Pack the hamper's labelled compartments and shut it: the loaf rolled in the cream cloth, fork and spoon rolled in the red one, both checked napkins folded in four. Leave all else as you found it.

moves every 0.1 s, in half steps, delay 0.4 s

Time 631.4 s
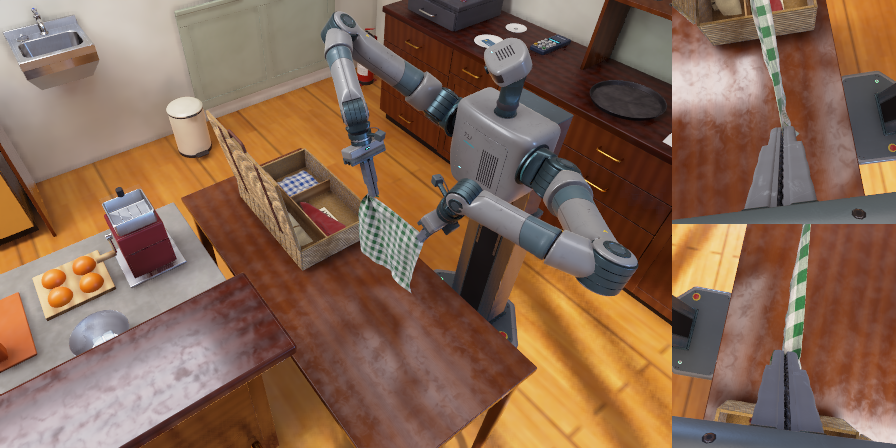C545 R523762537523592469419500441002e499676640 L554764492476591534583500557002e639709420

hold
hold
hold
hold
hold
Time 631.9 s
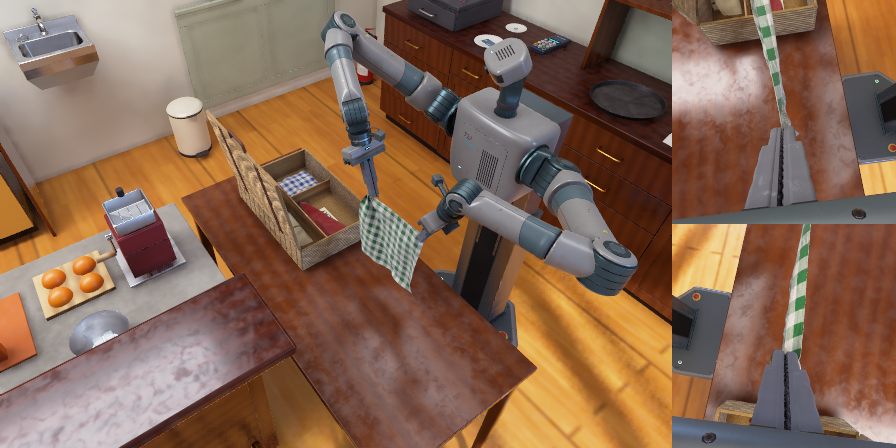C545 R523762537523592469419500441002e499676640 L554764492476591534583500557002e639709420

hold
B498503500
B491513501
L506496499500500500500 B482526501
B474537502
B470542502
B471542502
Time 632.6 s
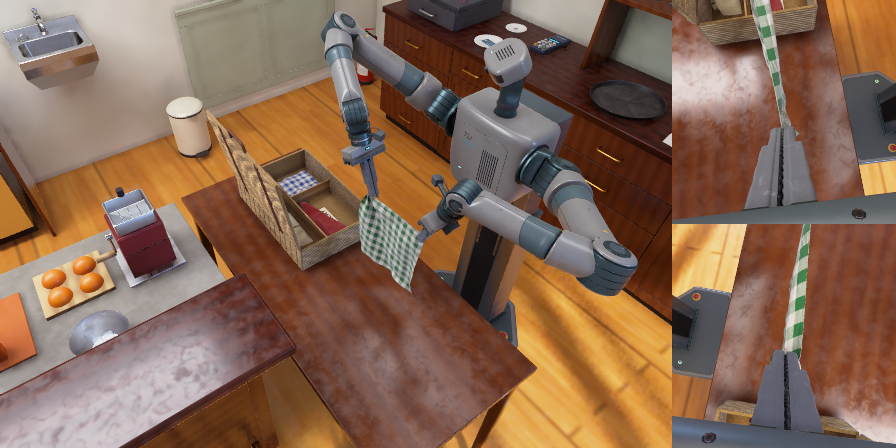C545 R523762537523592469419500441002e499676639 L554764492476591534582500557002e639709419

B476535502
B484523501
B494509500
hold
hold
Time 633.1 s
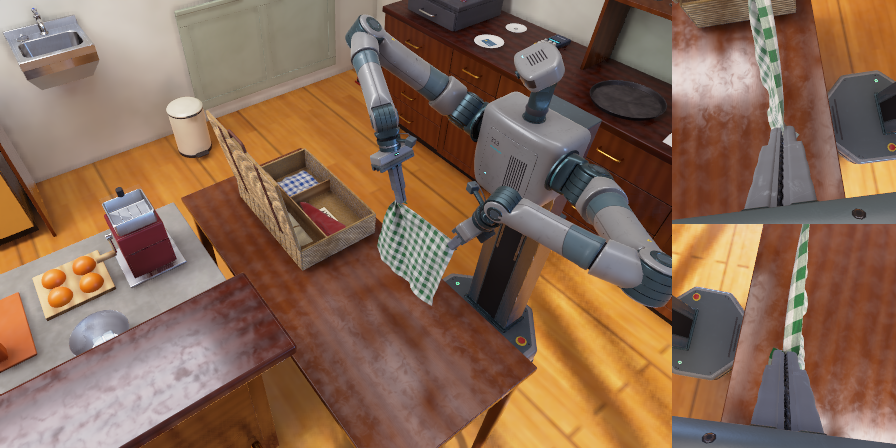C545 R547762528522593470420500440002e521676630 L578763483475591534582501557002e662709411

hold
hold
hold
hold
hold
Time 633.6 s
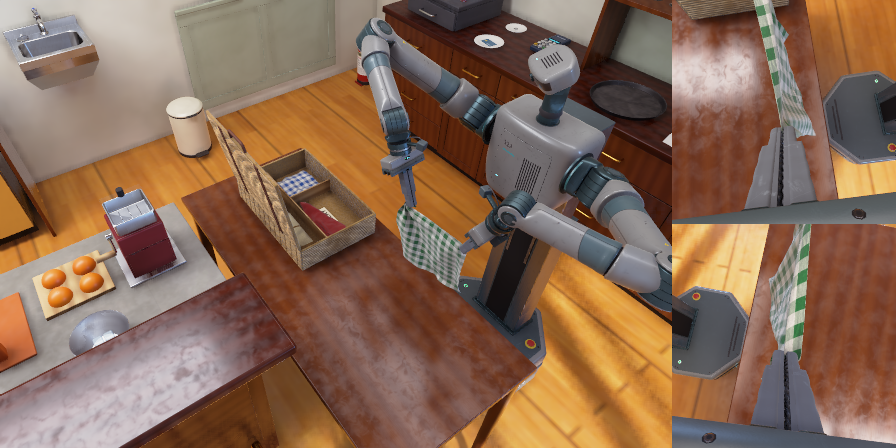C545 R550763526524592469420501440002e527677628 L582764481477591534582500557002e668709409

hold
R497500505
hold
hold
hold
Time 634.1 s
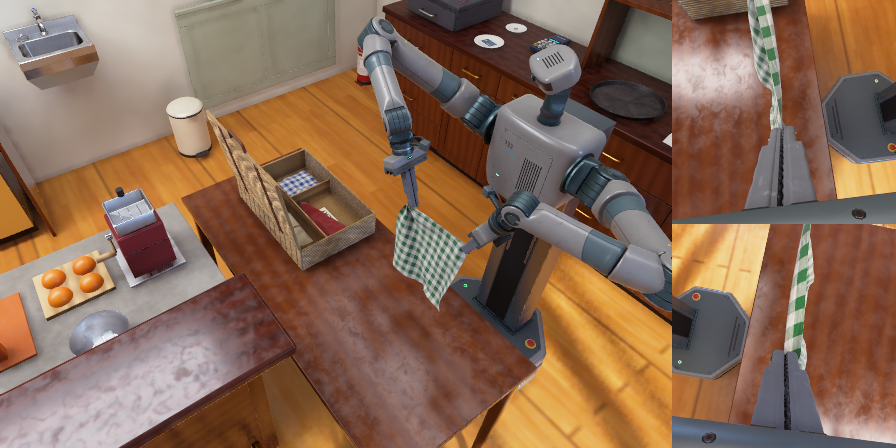C545 R552762525523592470420500440002e527676627 L584763480476591534582500557002e669709409

R502498501500500500500 L502498501500500500500
hold
hold
R501498503
hold
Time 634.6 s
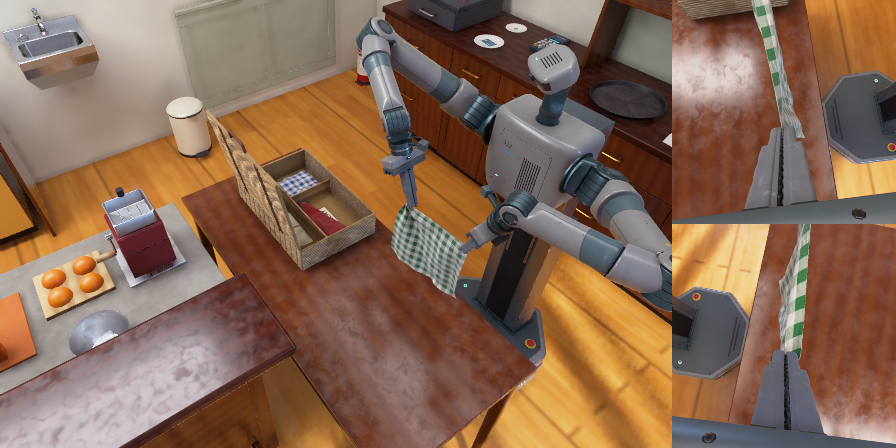C545 R552762526523592470420500440002e527676628 L584763481476591534582500557002e669709409

hold
hold
hold
hold
hold
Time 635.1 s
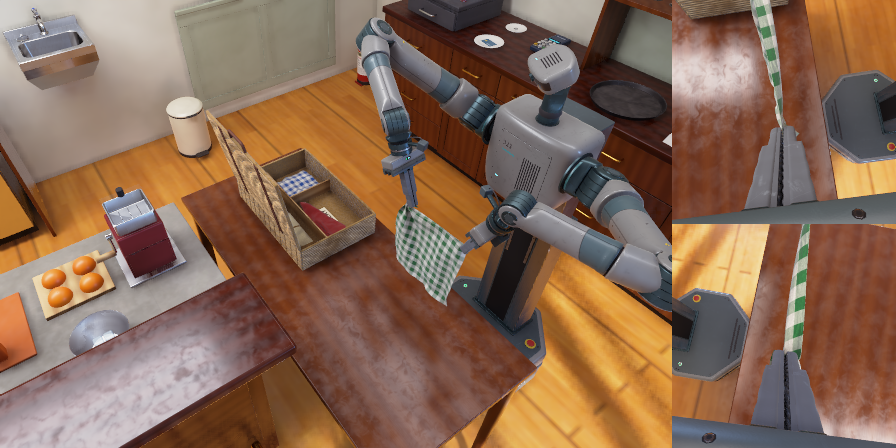C545 R552762525524592469420501440002e527677628 L583764481476591534582500557002e668709409

hold
hold
hold
hold
hold
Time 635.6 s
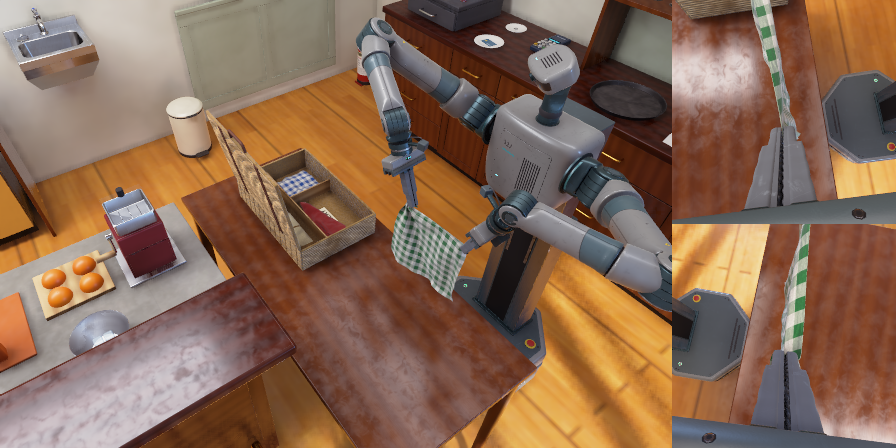C545 R552762525524592469420501440002e527677628 L583764481476591534582500557002e668709409

hold
hold
hold
hold
hold
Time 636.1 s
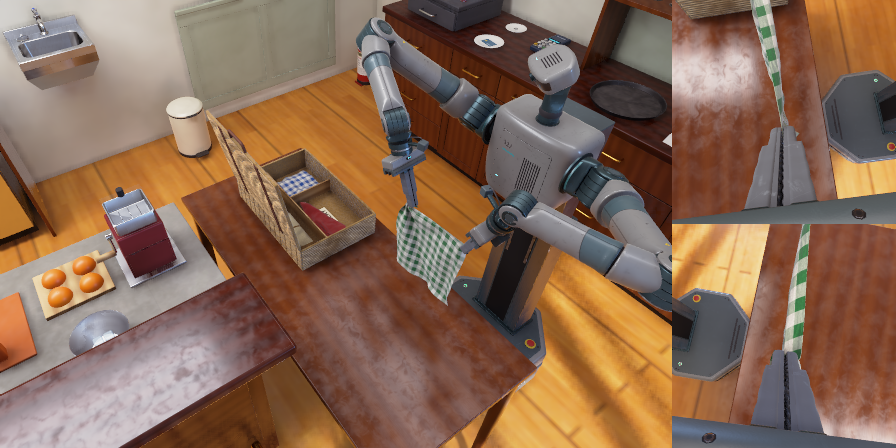C545 R552762525524592469420501440002e527677628 L583764481476591534582500557002e668709409

R498510506 L499510504
R496524509501500503500 L496524509500500500500
R491542513501502503500 L490540515
R489554516501504503500 L486552517498500499500
R488564514502506501500 L484562516
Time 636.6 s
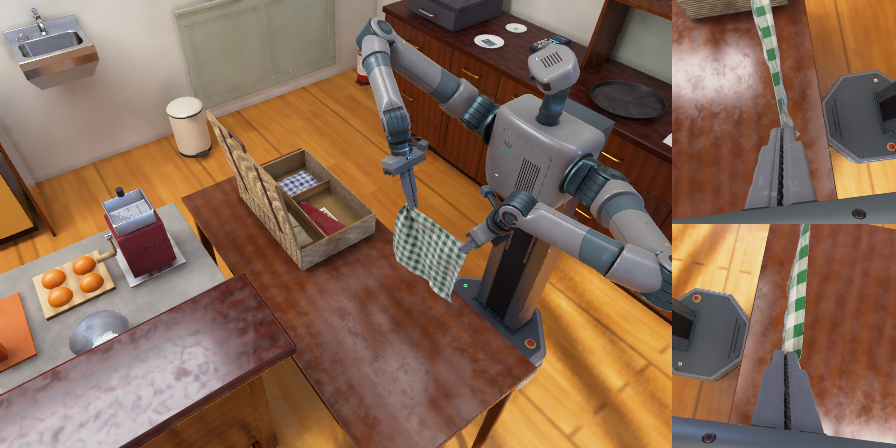C545 R552762525524592469420501440002e527677628 L583764481476591534582500557002e668709409

R489566509 L485566511
R489566502501504503500e485518473 L486566503e480532498
R486564495501502503500e485518465 L485564494500502500500e482532497
R480562486 L479562485e482530497
R474558482502500501500 L474558482498500499500e480530498
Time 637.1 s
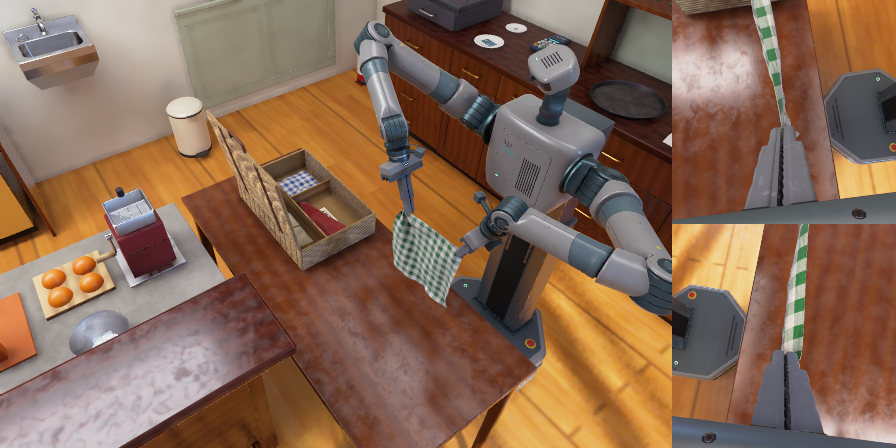C545 R550771527522592469418500442002e525680628 L581772483477591533582500557002e663712409

R468556480 L469556478
R464552478502500501500 L467554477
R464552478501500503500 L465554476497500501500
R464550478502500504500 L465552476497500501500
R465550476e478544465 L465550476
